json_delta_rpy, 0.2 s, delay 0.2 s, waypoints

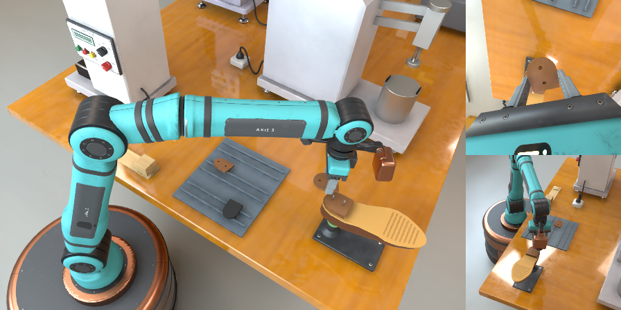R 775 213 205, 0 0 -100, -11 99 0, 55. Base. Camera 662 -421 1001, -15 63 -76, 97 25 1

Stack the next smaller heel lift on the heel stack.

{"arm": {"position": {"x": 43.6, "y": -29.2, "z": -8.7}, "rotation": {"roll": -0.3, "pitch": -0.1, "yaw": -25.8}, "grip": 0.41}, "base": {"forward": 1.0, "left": -0.4, "turn_left": 0.0}}
